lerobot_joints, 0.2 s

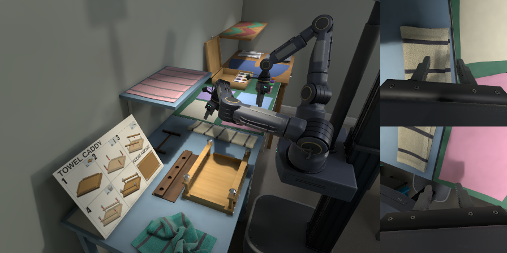R joints 52 12 43 125 -17 48 -19, 331 -241 162, -1 27 -96, 36 -90 -26, 46. L joints -6 88 63 62 -101 74 59, 601 -127 79, 35 -6 -93, -19 -98 -1, 52. Torso joints 499. Base. Camera 188 1044 794, 35 -76 -54, -91 -42 0
{"right_j1.pos": 52.1, "right_j2.pos": 12.4, "right_j3.pos": 43.2, "right_j4.pos": 124.6, "right_j5.pos": -17.3, "right_j6.pos": 47.6, "right_j7.pos": -18.9, "right_grip.pos": 42, "left_j1.pos": -5.9, "left_j2.pos": 87.9, "left_j3.pos": 62.8, "left_j4.pos": 62.1, "left_j5.pos": -101.1, "left_j6.pos": 74.3, "left_j7.pos": 58.7, "left_grip.pos": 48, "t1.pos": 498.5, "forward.pos": 0.0, "left.pos": 0.0, "turn_left.pos": 0.0}

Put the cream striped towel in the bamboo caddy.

{"right_j1.pos": 52.1, "right_j2.pos": 12.5, "right_j3.pos": 43.1, "right_j4.pos": 124.6, "right_j5.pos": -17.4, "right_j6.pos": 47.5, "right_j7.pos": -18.9, "right_grip.pos": 42, "left_j1.pos": -4.0, "left_j2.pos": 86.5, "left_j3.pos": 64.0, "left_j4.pos": 64.9, "left_j5.pos": -97.8, "left_j6.pos": 74.8, "left_j7.pos": 51.7, "left_grip.pos": 50, "t1.pos": 498.9, "forward.pos": 0.0, "left.pos": 0.0, "turn_left.pos": 0.0}
